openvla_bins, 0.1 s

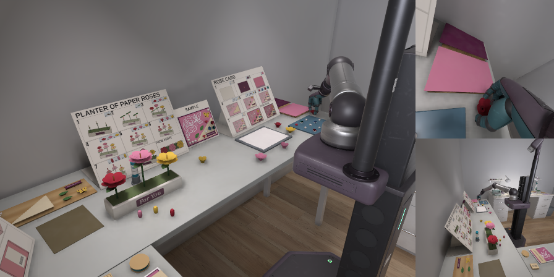R 612 -162 1720, 2 89 46, -19 -44 88, 24, tips 15 20 125, 15 73 126, 6 44 74, -10 40 66, -21 39 60. Base. Camera 645, -2 -90 -44

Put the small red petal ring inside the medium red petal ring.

128 128 128 128 128 128 56 128 129 127 128 128 128 128 128 128 128 128 128 128 128 127 128 128 128
